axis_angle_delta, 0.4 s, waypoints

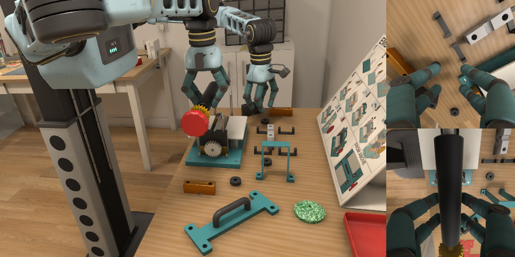R 393 -120 991, 0 0 -100, 100 -1 0, 24, tips 19 -21 130, 19 19 130, -19 19 130, -19 -20 130. L 511 97 885, 1 -1 -100, -54 -84 0, 28, tips 18 22 131, 19 -22 131, -19 -22 131, -19 22 131. Base. Camera 546 -757 1257, -26 85 -46, 96 24 -10

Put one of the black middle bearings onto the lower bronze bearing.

right position: -0.1 0.0 0.3; gripper: 0.9; thumb: 0.0 2.5 -1.1; index: 0.0 -4.2 -2.8; middle: 0.0 -4.1 -2.9; ring: 0.0 4.1 -2.7
left position: -2.6 7.3 0.1; rotation: 0.00 0.02 1.00 45.8; gripper: 2.8; index: 0.0 0.0 -0.1; middle: 0.0 0.0 0.0; ring: 0.0 0.1 -0.1
base: 0.0 0.0 0.0
